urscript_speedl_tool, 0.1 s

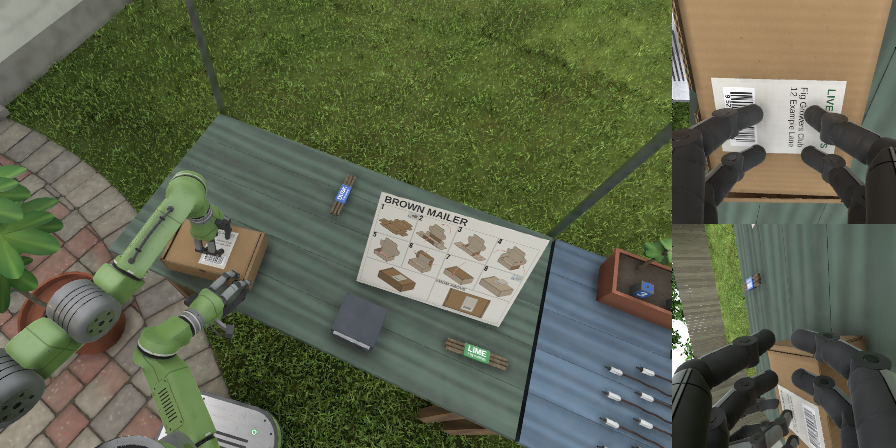R -215 951 341, 50 47 73, -26 88 -39, 11, tips 19 -14 147, 18 13 147, -18 14 147, -18 -13 146. L -296 973 472, 3 100 0, 24 -1 97, 31, tips 19 23 147, 18 -24 147, -18 -22 147, -18 23 147. Base. Camera 1079, 3 88 48, 100 -3 0

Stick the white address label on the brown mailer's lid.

speedl(in_tool([0.001, 0.000, 0.004, 0.00, 0.00, 0.00]), a=5) # right
rq_move(233) # right
set_thumb([0.000, 0.000, 0.000]) # right
set_index([0.000, 0.000, 0.000]) # right
set_middle([0.000, 0.000, 0.000]) # right
set_ring([0.000, 0.000, 0.000]) # right
speedl(in_tool([-0.004, 0.005, 0.075, 0.00, 0.00, 0.00]), a=5) # left
rq_move(194) # left
set_thumb([0.000, 0.000, 0.000]) # left
set_index([0.000, 0.000, 0.000]) # left
set_middle([0.000, 0.000, 0.000]) # left
set_ring([0.000, 0.000, 0.000]) # left
set_base([0.000, 0.000, 0.00])
